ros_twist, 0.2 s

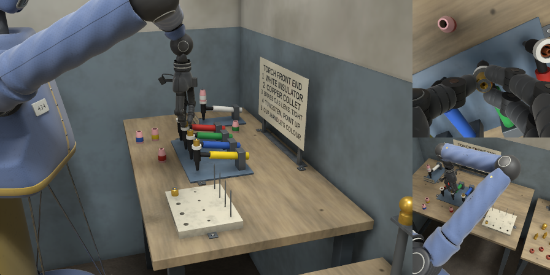R 582 126 137, -1 0 -100, 19 98 0, 7, tips 0 -16 176, 15 13 177, -15 14 177. Base. Camera 732 -1221 611, -5 93 -37, 100 4 -2

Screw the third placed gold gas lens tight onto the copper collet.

twist: {linear: {x: -0.004, y: 0.000, z: 0.000}, angular: {x: -0.02, y: 0.00, z: -1.82}}
gripper: {position: 0.000}
thumb: {thumb_x: 0.000, thumb_y: -0.026, thumb_z: 0.012}
index: {index_x: 0.000, index_y: 0.016, index_z: 0.005}
middle: {middle_x: 0.000, middle_y: 0.014, middle_z: 0.006}
cmd_vel: {linear: {x: 0.000, y: 0.000}, angular: {z: 0.00}}
